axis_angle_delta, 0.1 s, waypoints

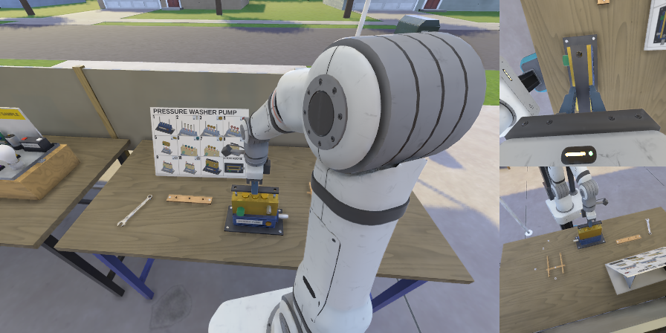R 445 36 198, 0 0 -100, 97 -26 0, 25. Base. Camera 6 135 703, 73 -13 -67, -18 -98 0

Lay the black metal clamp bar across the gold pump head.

position: -0.1 0.1 0.0; rotation: -0.01 -0.01 -1.00 0.2; gripper: 0.0
base: 0.0 0.0 0.0
